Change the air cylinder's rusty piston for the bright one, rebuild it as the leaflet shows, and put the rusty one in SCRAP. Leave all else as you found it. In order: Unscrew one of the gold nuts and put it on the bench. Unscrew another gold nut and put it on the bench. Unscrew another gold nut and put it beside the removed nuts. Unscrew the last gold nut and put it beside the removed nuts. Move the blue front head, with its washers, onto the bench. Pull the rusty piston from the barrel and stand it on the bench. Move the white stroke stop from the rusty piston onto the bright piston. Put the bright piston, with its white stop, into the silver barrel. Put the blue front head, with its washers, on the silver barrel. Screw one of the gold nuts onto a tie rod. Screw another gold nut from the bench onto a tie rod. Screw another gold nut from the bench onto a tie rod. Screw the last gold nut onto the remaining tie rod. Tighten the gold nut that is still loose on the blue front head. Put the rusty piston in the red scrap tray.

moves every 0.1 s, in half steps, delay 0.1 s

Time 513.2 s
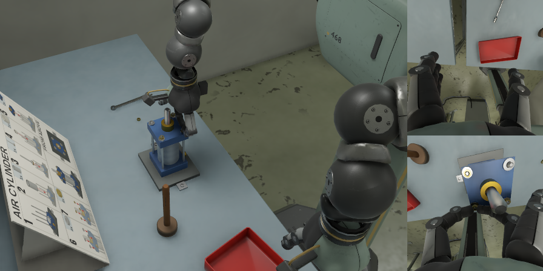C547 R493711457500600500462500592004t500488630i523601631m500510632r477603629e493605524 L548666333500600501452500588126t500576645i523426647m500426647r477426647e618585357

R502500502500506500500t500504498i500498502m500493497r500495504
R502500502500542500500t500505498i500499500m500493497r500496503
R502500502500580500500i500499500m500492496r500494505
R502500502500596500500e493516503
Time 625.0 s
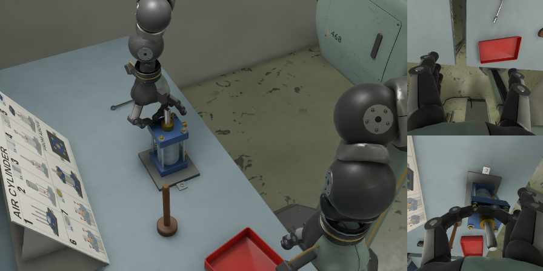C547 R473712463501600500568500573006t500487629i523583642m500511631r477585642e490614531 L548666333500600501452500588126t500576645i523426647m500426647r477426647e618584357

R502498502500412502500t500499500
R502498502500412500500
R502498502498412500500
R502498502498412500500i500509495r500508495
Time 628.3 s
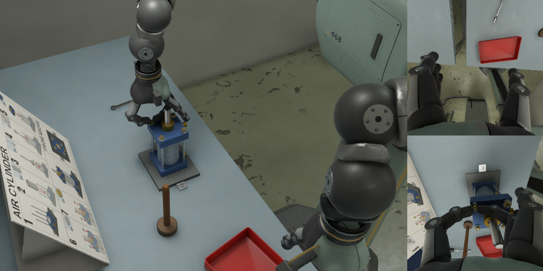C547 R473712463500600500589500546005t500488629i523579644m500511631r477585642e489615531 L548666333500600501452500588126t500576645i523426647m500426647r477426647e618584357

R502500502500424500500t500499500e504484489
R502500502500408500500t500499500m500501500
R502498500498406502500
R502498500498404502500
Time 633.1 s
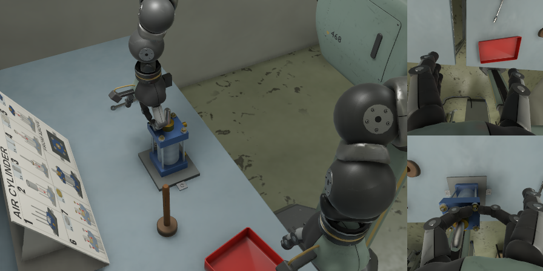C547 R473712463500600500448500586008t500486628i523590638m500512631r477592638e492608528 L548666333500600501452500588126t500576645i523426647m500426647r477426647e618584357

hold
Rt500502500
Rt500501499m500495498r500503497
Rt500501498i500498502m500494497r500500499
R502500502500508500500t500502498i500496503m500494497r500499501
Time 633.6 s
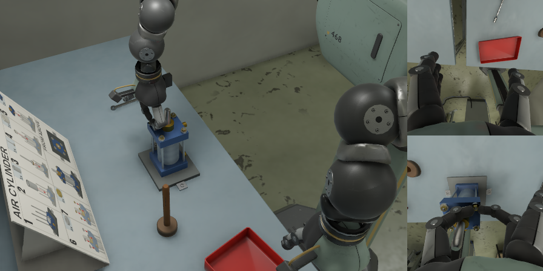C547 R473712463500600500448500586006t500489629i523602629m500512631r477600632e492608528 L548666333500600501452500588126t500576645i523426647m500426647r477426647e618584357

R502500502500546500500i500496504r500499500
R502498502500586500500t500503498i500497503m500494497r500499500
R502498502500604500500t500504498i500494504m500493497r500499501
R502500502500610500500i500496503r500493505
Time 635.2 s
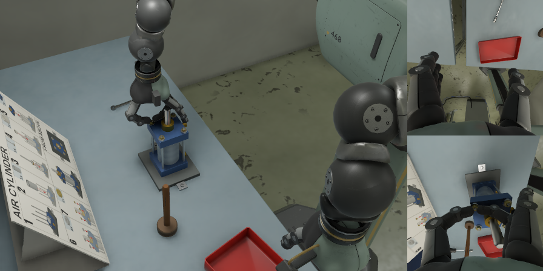C547 R473712463500600500590500543004t500489629i523586642m500511630r477581644e489616531 L548666333500600500452500588126t500576645i523426647m500426647r477426647e618584357

R502500502500410502500t500499500
R502498502500396500500t500499500m500501500e506478491
R502498502500392500500
R502498502500390502500t500499500i500503498r500501499
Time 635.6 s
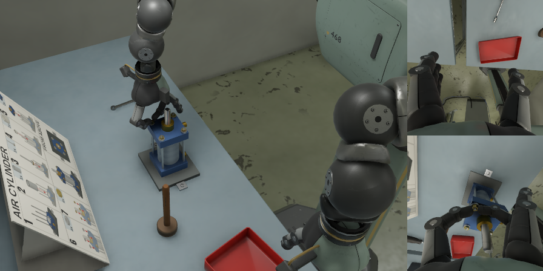C547 R473712463500600500554500584006t500488629i523586642m500512630r477582643e490613530 L548666333500600501452500588126t500576645i523426647m500426647r477426647e618584357

R504500501498392502500i500506496r500510493
R502500502498392500500i500512491r500513492
R502498502500400500500i500510493r500513491e502496492
R502498502500438500500r500509493
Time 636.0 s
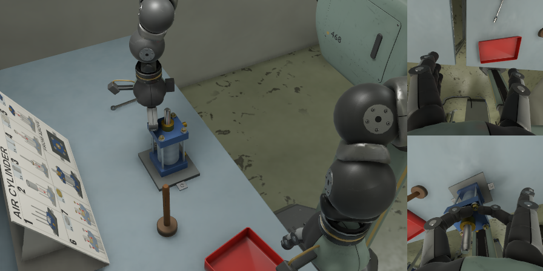C547 R473712463500600500473500596007t500487629i523589640m500512630r477590639e491609529 L548666333500600501452500588126t500576645i523426647m500426647r477426647e618584357

Rr500507495
Ri500505496
Ri500504496r500503498
R502498502t500501500i500506495m500499500r500502498
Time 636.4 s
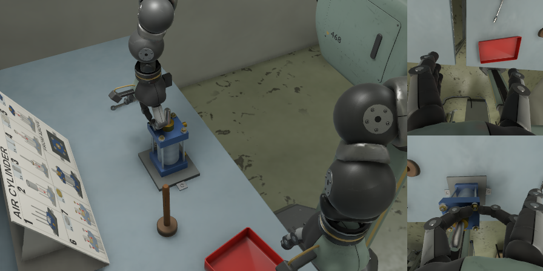C547 R473712463500600500448500585007t500487629i523597634m500512630r477601631e491609529 L548666333500600501452500588126t500576645i523426647m500426647r477426647e618584357

Rt500505500m500496500
hold
Rt500499500m500499500
Rt500502498i500499500m500495497r500501499
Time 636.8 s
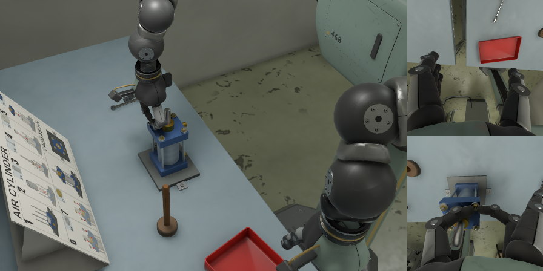C547 R473712463500600500448500586005t500488630i523602630m500512631r477600632e491609529 L548666333500600501452500588126t500576645i523426647m500426647r477426647e618584357

Ri500498502r500499500
R502500502500506500500t500503498i500497503m500494497r500499501
R502500502500546500500t500504498i500498501r500499501
R502500502500588500500i500498502m500493497r500499500
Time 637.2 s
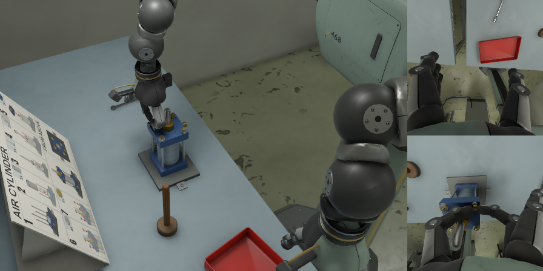C547 R473712463500600500454500589005t500488629i523598633m500511630r477597634e491609529 L548666333500600501452500588126t500576645i523426647m500426647r477426647e618584357

R502498502500606500500t500505497i500496503m500492496r500498501
R502500502500608500500i500494505r500497502
R502500502500608500500t500506497m500491495r500493504
R502500502500610500500e494520499
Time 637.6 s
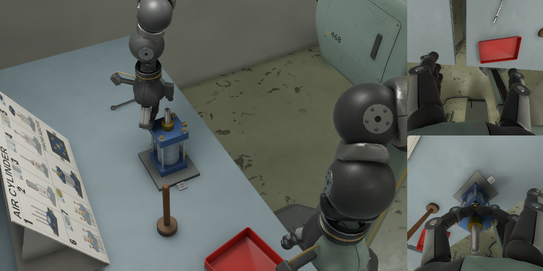C547 R473712463500600499531501595005t500488629i523594637m500511631r477594636e490614531 L548666333500600501452500588126t500576645i523426647m500426647r477426647e618584357

R502500502500612498500t500507496i500499501m500489494r500493504e499502496
R502500502500602498500i500499500m500488493r500494503e501494494
R502498502500562500500
R502498502500522500500t500508495i500499501r500495503
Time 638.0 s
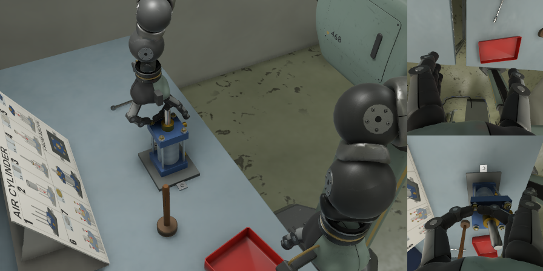C547 R473712463500600499589500546005t500488629i523590640m500511631r477585641e489615531 L548666333500600501452500588126t500576645i523426647m500426647r477426647e618584357

hold
Ri500502499r500496502
Rt500506497m500490495
R502500502500498500500t500502499i500499501m500497498r500499500
R502500502500490500500t500499500m500501500r500502499
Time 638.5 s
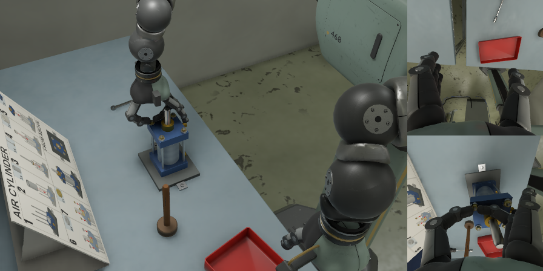C547 R473712463500600500590500543005t500488629i523589640m500511631r477581643e489615531 L548666333500600501452500588126t500576645i523426647m500426647r477426647e618584357

R502500502500456502500
R502500502500422502500t500499500
R502498502500408500500t500499500m500501500
R502498502500404500500e506478489
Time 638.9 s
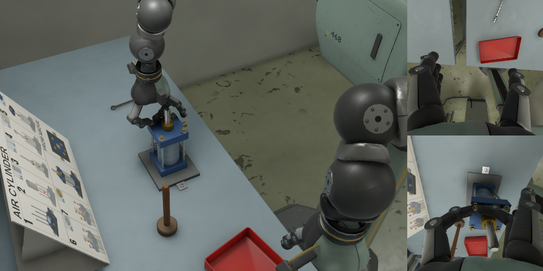C547 R473712463500600500572500569007t500487629i523588641m500512631r477583642e490614531 L548666333500600501452500588126t500576645i523426647m500426647r477426647e618584357

R502498502500404502500t500499500i500503498r500504498
R502498500500404502500i500508494r500510494
R502498502500406500500r500513492
R502498502500410500500i500508494r500512492
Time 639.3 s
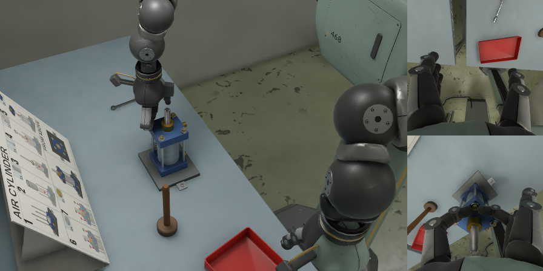C547 R473712463500600500508500600008t500486629i523590639m500512631r477587640e491610529 L548666333500600501452500588126t500576645i523426647m500426647r477426647e618584357

R502498502500444500500i500507494
R502500502500482500500i500506495r500506496
Rr500504497
Rr500503497
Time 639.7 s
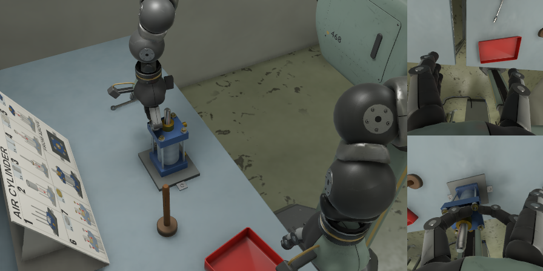C547 R473712463500600500465500594008t500486629i523598633m500512631r477599632e492608528 L548666333500600501452500588126t500576645i523426647m500426647r477426647e618584357

R502498502t500502500i500504496m500498500r500502498
Rt500505500i500503497m500495500
Rm500495500
Rt500504500m500500499
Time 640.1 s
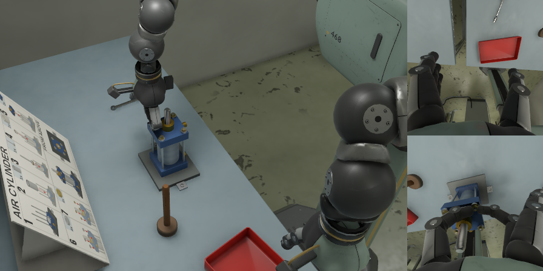C547 R473712463500600500465500594005t500488629i523599632m500511631r477602629e492608528 L548666333500600501452500588126t500576645i523426647m500426647r477426647e618584357

Rt500501498m500495497r500499501
Rt500502497i500501499m500494496r500495504
R502500502500506500500i500499500m500493497r500494505
R502500502500540500500t500503498i500499501r500494505
R502500502500578500500t500504498i500499501m500493497r500495504
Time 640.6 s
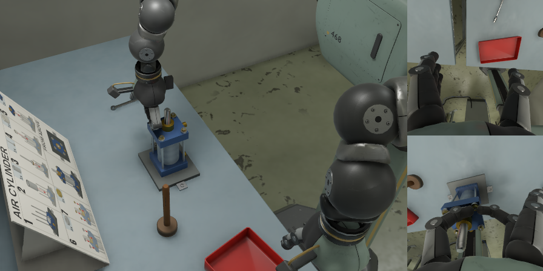C547 R473712463500600500467500594004t500489629i523597634m500510630r477599632e492608528 L548666333500600501452500588126t500576645i523426647m500426647r477426647e618584357

R502500502500596500500i500499500m500492496r500494505
R502500502500596500500t500505497i500498501r500493505
R502500502500596500500i500498502m500491495
R502500500500598500500t500506497i500493504m500490495r500497502
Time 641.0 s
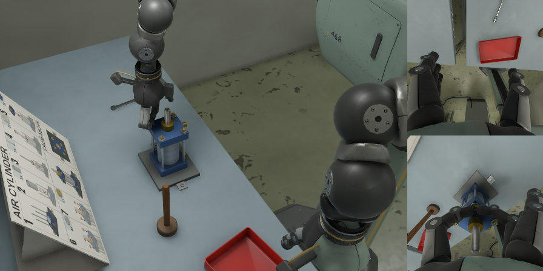C547 R473712463500600500532500595004t500488629i523594636m500510631r477592638e490612530 L548666333500600501452500588126t500576645i523426647m500426647r477426647e618584357

R502500500500598500500t500506496m500489494r500496502
R502500502498590500500t500507496i500494504m500488494r500496502e496516501
R502500502498554500500i500493504m500488493r500495503
R502500502500520500500i500493504r500494503
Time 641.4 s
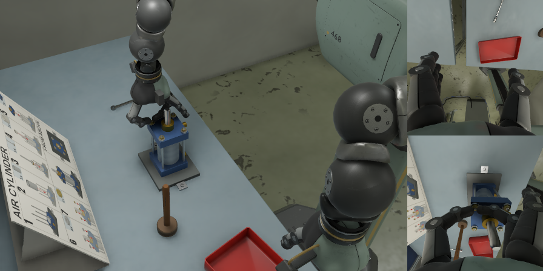C547 R473712463500600500587500550004t500489629i523588640m500510631r477587641e489616531 L548666333500600500452500588126t500576645i523426647m500426647r477426647e618584357

hold
Ri500496502r500496502
R502500500500498500500t500506497m500490495
R502500502500496500500t500502499i500501500m500497499r500499500
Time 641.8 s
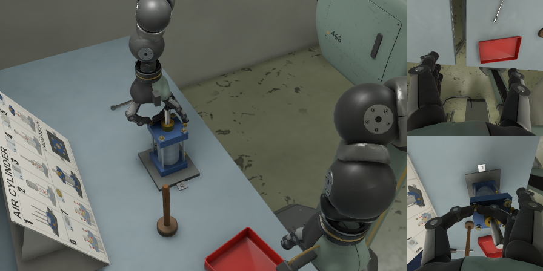C547 R473712463500600500591500542004t500488629i523581644m500510631r477582643e489617531 L548666333500600501452500588126t500576645i523426647m500426647r477426647e618584357

R502500502500490500500t500499500i500502499m500501500r500501500
R502500502500460500500
R502500502500426502500t500498500
R502500502500412502500m500502500
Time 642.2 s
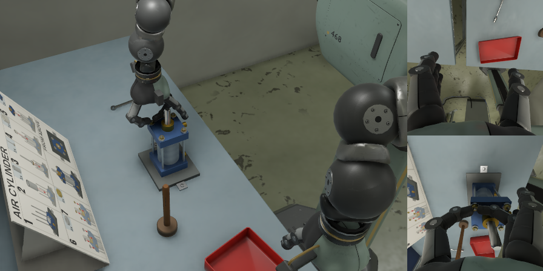C547 R473712463500600500580500561005t500488629i523582643m500511631r477584643e489616531 L548666333500600501452500588126t500576645i523426647m500426647r477426647e618584357

R502498500498410500500e506480491
R502498502500412500500
R502498502500416502500
R502498500500448500500i500510494r500509494
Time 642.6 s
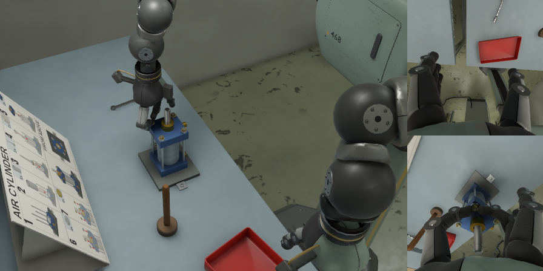C547 R473712463500600500524500597008t500487629i523582643m500512631r477583643e490612530 L548666333500600501452500588126t500576645i523426647m500426647r477426647e618584357

R502498502500484500500i500514492r500514491
Ri500513491r500515490
Ri500511492r500510492
Rt500502500i500509493m500498500r500506494
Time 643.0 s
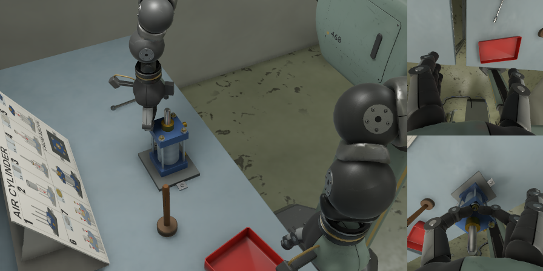C547 R473712463500600500509500600008t500486629i523595635m500513631r477598634e491611529 L548666333500600501452500588126t500576645i523426647m500426647r477426647e618584357

Rt500505500m500495500
hold
Rt500499500m500498500
R502500502t500502498i500499500m500495497r500504497
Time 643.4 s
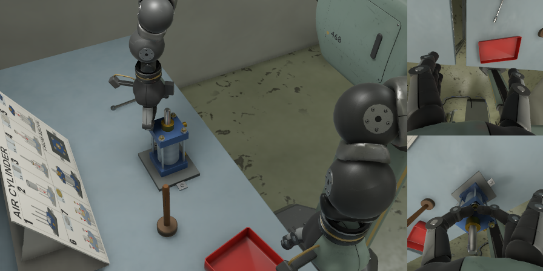C547 R473712463500600500509500600004t500489630i523602630m500511631r477598633e491611529 L548666333500600501452500588126t500576645i523426647m500426647r477426647e618584357

Ri500498502m500494496r500502498
R502500502498506500500t500503498i500497502r500500499
R502500502500538500500i500499501r500498502
R502500500500572500500i500499501r500494504
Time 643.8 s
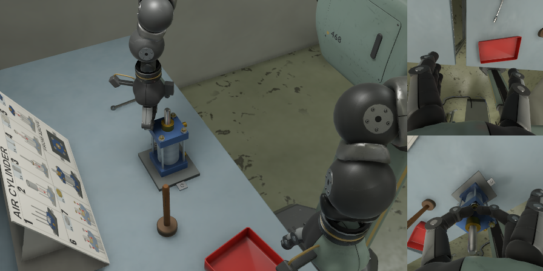C547 R473712463500600499515501599004t500488629i523598633m500510630r477599632e491611530 L548666333500600501452500588126t500576645i523426647m500426647r477426647e618584357

R502500500500588500500t500504498i500496503m500494497r500494505
R502500502500592500500i500497502m500493497r500497502
R502500502500590500500t500505497i500497502m500492496r500502499e496514499
R502500502500584500500i500496503r500503498
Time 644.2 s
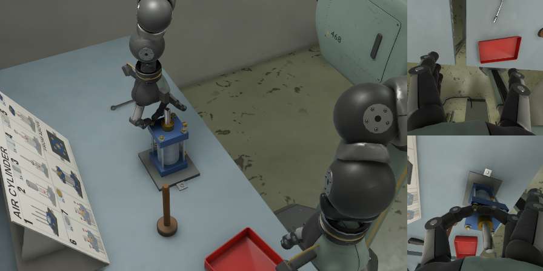C547 R473712463500600500573500569004t500488629i523595635m500510630r477591638e489615531 L548666333500600501452500588126t500576645i523426647m500426647r477426647e618584357

R502500502500552500500t500506497i500493504m500491495r500501499
hold
R500500502500502500500t500507496i500494504m500489494r500498501
Ri500493504m500488493r500495503
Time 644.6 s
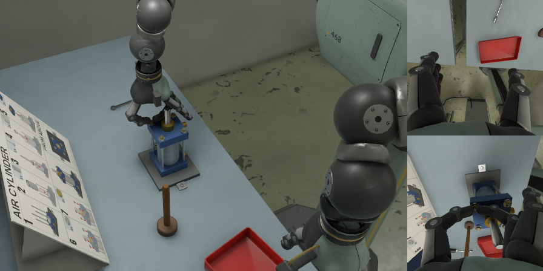C547 R473712463500600500590500543004t500488629i523588640m500510631r477592637e489617531 L548666333500600501452500588126t500576645i523426647m500426647r477426647e618584357

Rt500506497i500496502m500491495r500496503
R502500502498498500500t500502499i500501499m500497499r500501500
R502500502498490500500t500499500i500505497m500501500r500503498
R502500502500458500500
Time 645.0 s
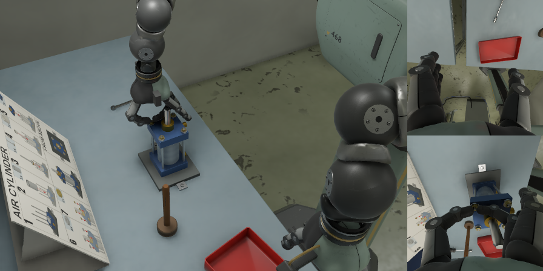C547 R473712463500600499590501544004t500488629i523585641m500510631r477591639e489617531 L548666333500600501452500588126t500576645i523426647m500426647r477426647e618584357

R502500502500426500500t500498500i500502499r500502498
R502500500500412500500m500501500r500504497e504482489
R502498500500408502500m500501500
R502498502500408502500
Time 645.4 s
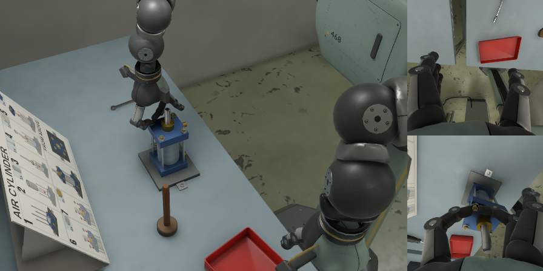C547 R473712463500600500553500585007t500487629i523588640m500512631r477590639e490614531 L548666333500600500452500588126t500576645i523426647m500426647r477426647e618584357

R502498502500414500500
R502498502500448500500i500503498r500504497
Ri500508494r500504497
R502498502500498500500i500511492r500510492
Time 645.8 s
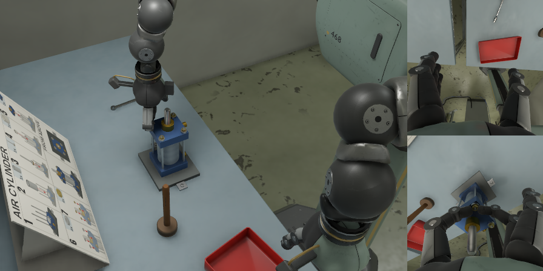C547 R473712463500600500506500600008t500487629i523589639m500512631r477592638e490612529 L548666333500600501452500588126t500576645i523426647m500426647r477426647e618584357

hold
Ri500506496r500507494
Rt500502500i500505496m500498500r500505495
Rt500505500m500495500
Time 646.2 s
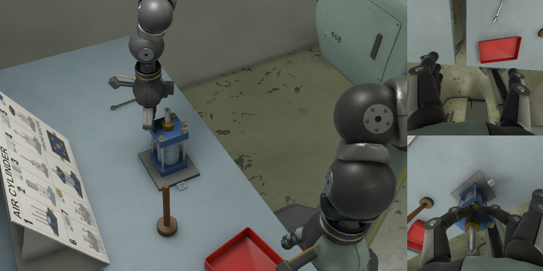C547 R473712463500600500506500600008t500487629i523601631m500512631r477599633e491611529 L548666333500600501452500588126t500576645i523426647m500426647r477426647e618584357

hold
Rt500502500m500500499
Rt500502498i500502499m500495497r500504497
Ri500499500m500494496r500502499
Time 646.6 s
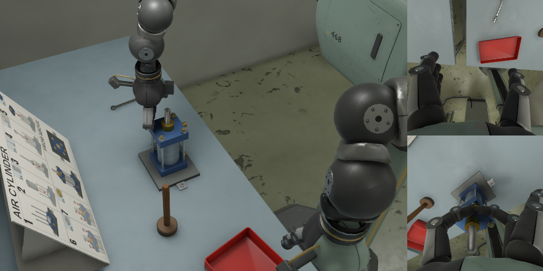C547 R473712463500600500506500600004t500489630i523600632m500511631r477598633e491611529 L548666333500600501452500588126t500576645i523426647m500426647r477426647e618584357

Rt500503498i500498501r500499500
Rt500503498i500495504m500493497
Ri500495504r500498502
Rt500504497i500494504m500492496r500499500
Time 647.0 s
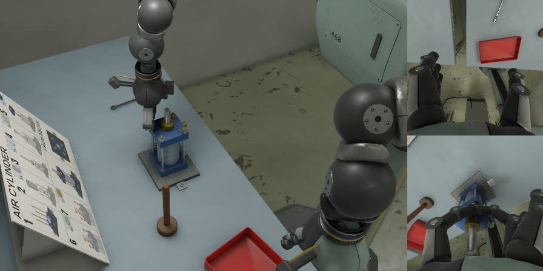C547 R473712463500600500506500600004t500488629i523597634m500510630r477595636e491611529 L548666333500600501452500588126t500576645i523426647m500426647r477426647e618584357

Rt500505497i500493505m500491496r500499500
Ri500494504m500491495r500498501
R502500502498504500500t500506496i500494504m500490495r500493504
R502500502498530500500i500493504m500489494
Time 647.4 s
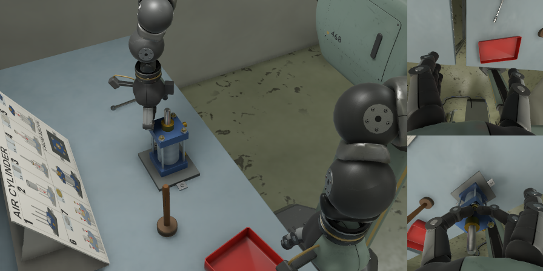C547 R473712463500600500507500600004t500488629i523590639m500510631r477593637e491611529 L548666333500600501452500588126t500576645i523426647m500426647r477426647e618584357

R502500502500558500500t500507496i500493504r500493504
R502500500500572500500t500508495i500494503m500488493r500494504e497510493
R502500500500568500500i500495503r500494503
R502500502500542500500i500496502r500494503
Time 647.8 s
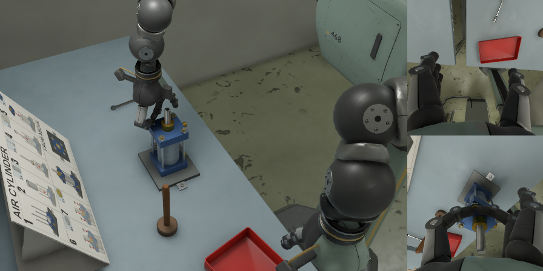C547 R473712463500600499548501588004t500489629i523582643m500510631r477585642e490613530 L548666333500600500452500588126t500576645i523426647m500426647r477426647e618584357

Rr500495503
hold
hold
Rt500506496i500499500m500490495
Rt500502499m500497499r500500499
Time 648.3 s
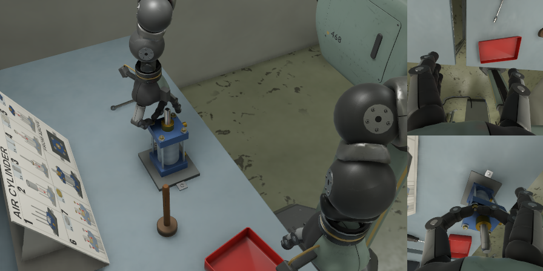C547 R473712463500600499558501582004t500488629i523579645m500510631r477579645e490614531 L548666333500600501452500588126t500576645i523426647m500426647r477426647e618584357

R502498502t500499500i500501500m500501500r500501499
R502484500i500501500
R502468500500502500500t500499500
R502452498500504500500t500499500i500505497r500506497
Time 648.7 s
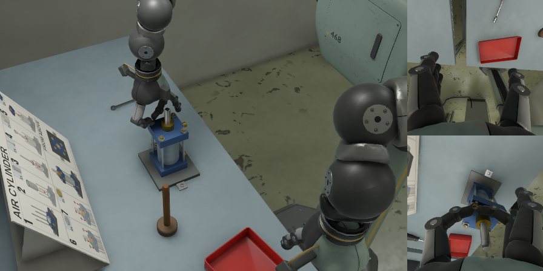C547 R473710463500600499558501581005t500488629i523579645m500511631r477579644e490613531 L547666333500600501452500588126t500576645i523426647m500426647r477426647e618584357

R505446497500510500500i500514492r500513493e512464492
R505454495500522500500i500514492r500514492e513462488
R507468495500532500500i500513491r500513491e509476487
R508478491500536500500i500511492r500511492
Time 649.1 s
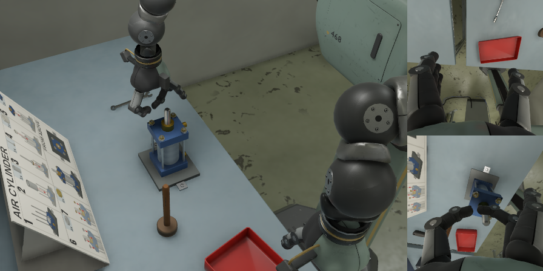C547 R474700462500600499568501573006t500487629i523592637m500511631r477592637e492606531 L548666333500600500452500588126t500576645i523426647m500426647r477426647e618584357

R508480489500536498500i500508493r500508493e506488483
R509482487500538498500i500505496r500505496e508480479
R511486484500538500500e504488478
R514492482500536500500i500504496
